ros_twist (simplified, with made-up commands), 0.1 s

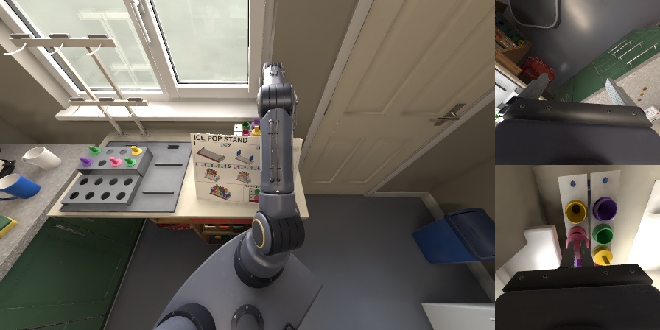R 455 -623 162, 0 0 -100, -71 70 0, 11. L 344 463 322, 0 0 -100, 0 100 0, 110. Base. Head -45 53. Camera 26 -53 689, 43 -43 -80, -70 -71 0

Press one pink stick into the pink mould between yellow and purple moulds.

right_twist: {linear: {x: 0.005, y: 0.006, z: -0.048}, angular: {x: 0.00, y: 0.00, z: 0.00}}
right_gripper: {position: 0.000}
left_twist: {linear: {x: 0.000, y: 0.000, z: 0.000}, angular: {x: 0.00, y: 0.00, z: 0.00}}
left_gripper: {position: 0.110}
cmd_vel: {linear: {x: 0.000, y: 0.000}, angular: {z: 0.00}}
head: {pan: 0.00, tilt: 0.00}
